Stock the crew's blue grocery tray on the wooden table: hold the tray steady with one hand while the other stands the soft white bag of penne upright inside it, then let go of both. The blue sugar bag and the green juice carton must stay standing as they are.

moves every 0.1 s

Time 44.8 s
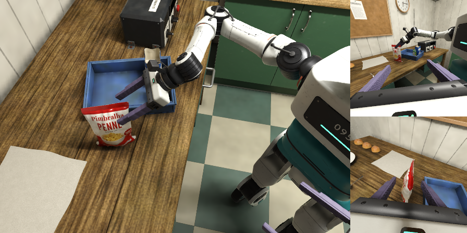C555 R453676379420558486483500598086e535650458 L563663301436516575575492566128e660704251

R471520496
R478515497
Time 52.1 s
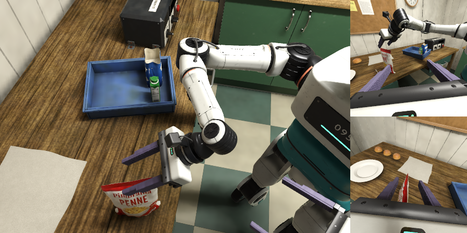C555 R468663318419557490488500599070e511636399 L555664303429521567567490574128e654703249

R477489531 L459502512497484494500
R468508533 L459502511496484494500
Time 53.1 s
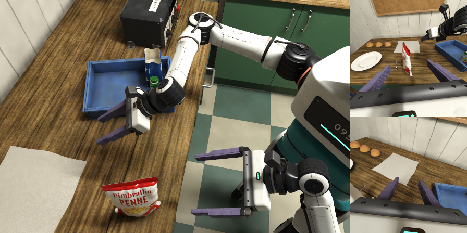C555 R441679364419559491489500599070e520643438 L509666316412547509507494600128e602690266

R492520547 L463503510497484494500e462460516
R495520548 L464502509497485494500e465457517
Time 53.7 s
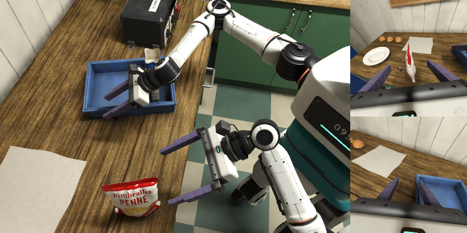C555 R439691395420560492490500599070e537645460 L493667320417554485482500598128e584668275

R501514540
R501511530
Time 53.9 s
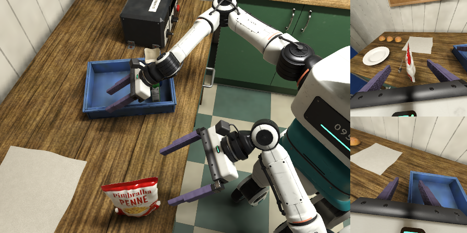C555 R440694404420560492490500599070e542645464 L493667320417554485483500598128e584668275

R501506516
hold
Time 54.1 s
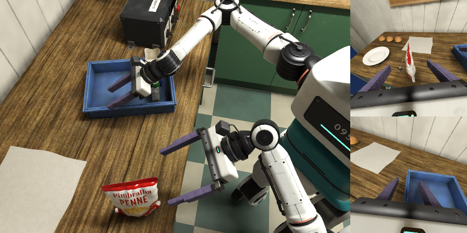C555 R440695406420560492490500599070e545645466 L493667320417554485483500599128e584668275

R500500500
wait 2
R500500500
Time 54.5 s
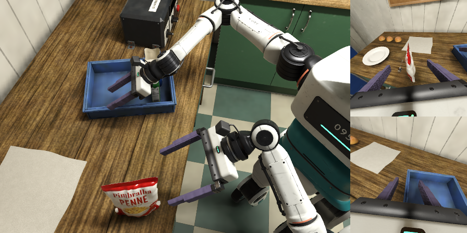C555 R440695406420560492490500599070e545645466 L493667320417554486483500599128e584668275

R497503500500500500475 L497502499500500500460e500497497
R493510499 L490506499500500501460e499492495
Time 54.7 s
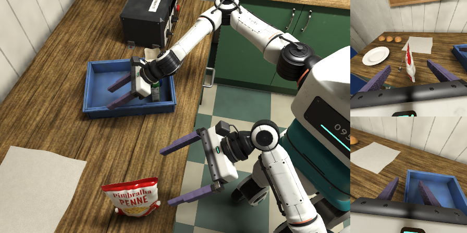C555 R439696406420560492490500599070e544645465 L493667320417554486483500599128e584668275

R487518498 L481512497500500501460e499488493
R480525497500500501500 L473519495e498486494
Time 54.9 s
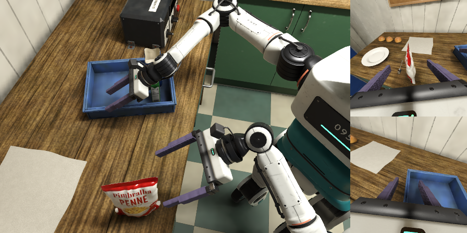C555 R437699406420560492490500599070e542645464 L489670319417553485483500598128e584665273

R479527498 L467522494500500501500e497485497
R483523498 L465523494500500501475e496483500
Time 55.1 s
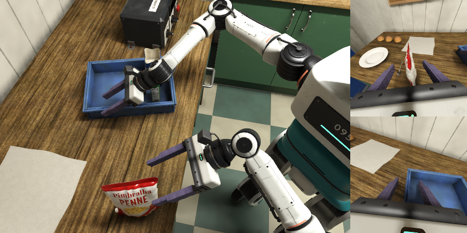C555 R432705405420559492490500600070e538647461 L482674318417553485482500598089e583662273

R487517499 L469519495500501501500e496484502
R491513499 L476515496500501501500e496487504
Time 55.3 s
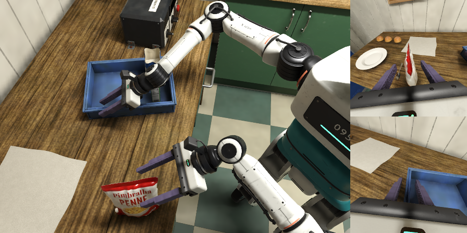C555 R430709405420559492490500600046e536648459 L476678317416553484482500598085e582658274

R494508499 L483511498500500501500e497491505
L488508498500500501500e498495504
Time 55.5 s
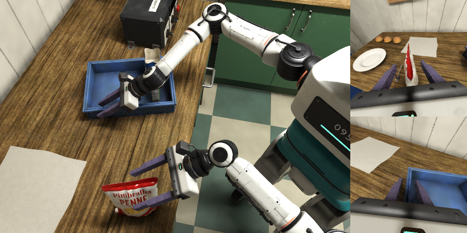C555 R427711405420559492490500600045e535648458 L470681316416552485482500598085e581656275

L492505499e499496502
hold
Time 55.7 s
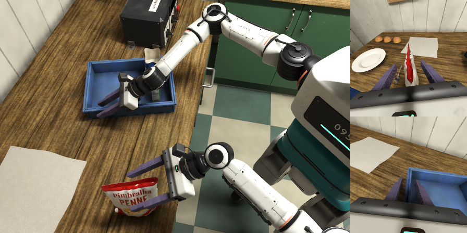C555 R427712405420559492490500600045e535648457 L469683315416551485482500598085e581655276

hold
L500500500
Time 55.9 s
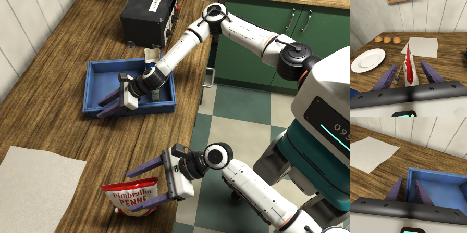C555 R427712405420559492490500600045e535648458 L468683316416551485482500598085e581655276

hold
R500500500500500500460 L500501500500500500460
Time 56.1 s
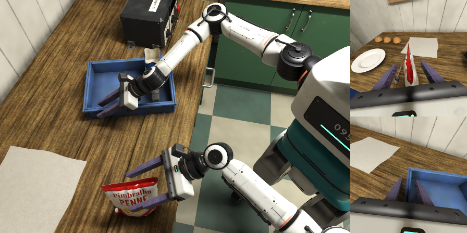C555 R427711405420559492490500600045e535648458 L468683315416551485482500598085e581655276

R500500500500500500460 L500500500500500500460
R500500500500500500460 L500500500500500500460
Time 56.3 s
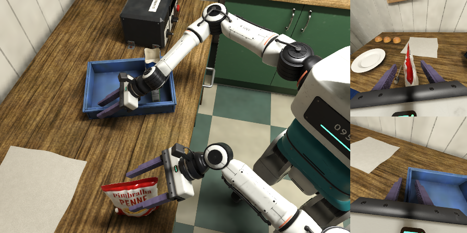C555 R427711405420559492490500600045e535648458 L468683316416551485482500598084e581655276

L500500500500500500460
L500500500500500500460
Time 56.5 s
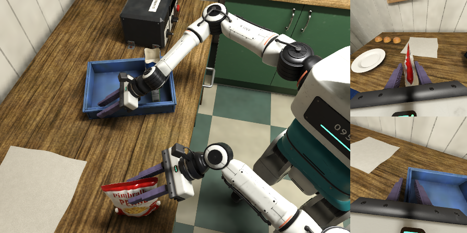C555 R427711405420559492490500600029e535648458 L468683316415551485482500598035e581655276

R500500500500500500471 L500500500500500500465
hold
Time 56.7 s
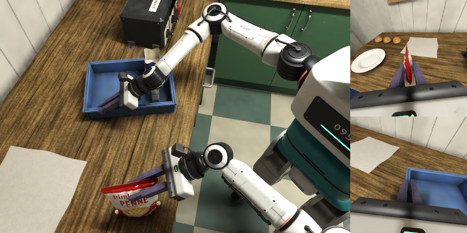C555 R427711405420559492490500599008e535648458 L468683316415551485482500598027e581655276

hold
L500497499
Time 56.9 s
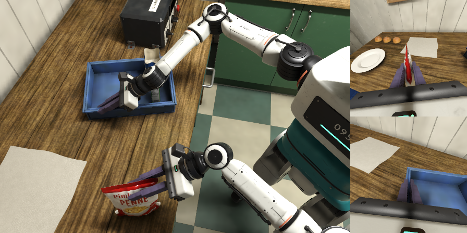C555 R427711405420559492489500599008e535648458 L468683316416551485482500598025e581655276

L500492500e499490499
L500485500e499484498
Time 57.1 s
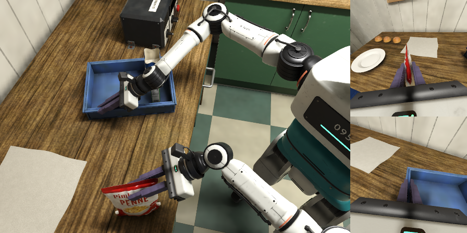C555 R427711405420559491489500599008e535648458 L468683316416552485482500598024e581654276

L500478500e499481498
L501478500
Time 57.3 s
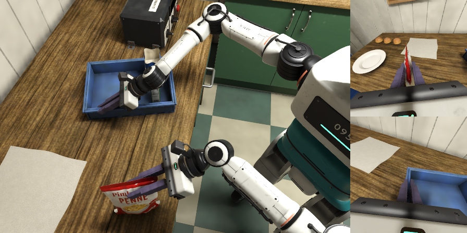C555 R427711405420559491489500599008e535648458 L468678316416552485482500598023e581650275

L501481500
L500488501
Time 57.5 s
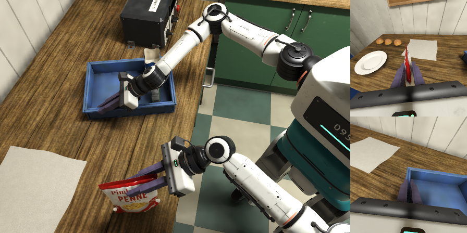C555 R427711405420559491489500599008e535648458 L468675315416552485482500598023e580647275

L500494501
hold
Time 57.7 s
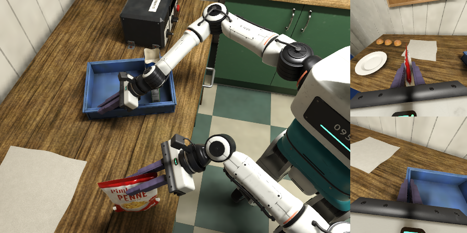C555 R427711405420559491489500599008e535648458 L468673316416552485482500598023e580647275

hold
hold
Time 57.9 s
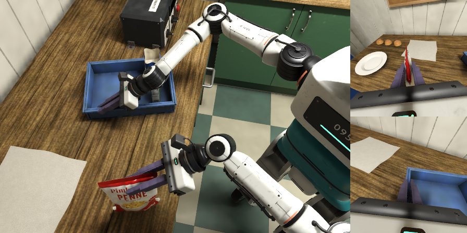C555 R427711405420559491489500599008e535648458 L468673316416552485482500598023e580647275

R505500493500498501500 L501491503500503501500
R511500487500496501500 L502483507500507501500
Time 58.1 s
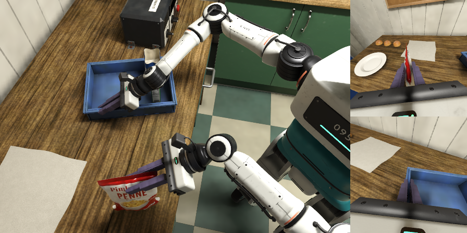C555 R428711404420559491488500599008e535648458 L468672316415551486484500599023e581646275

R519500479500492500500 L503476512500512501500
R523500473500490500500 L503474515500515500500
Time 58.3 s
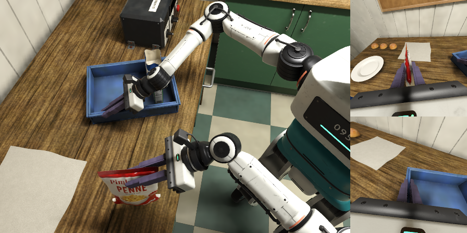C555 R433711399421559485481500598008e537648459 L469666320414551496496500600023e581645273

R527501468500487500500 L504475519500517500500
R531501465500485500500 L504480519500518501500
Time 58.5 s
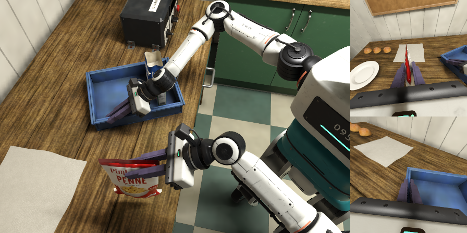C555 R439711392422559477472500596008e538648460 L470661324415552508509500600023e582642271

R533501465500484500500 L505485519500518501500
R532501464500484500500 L505487519500518500500
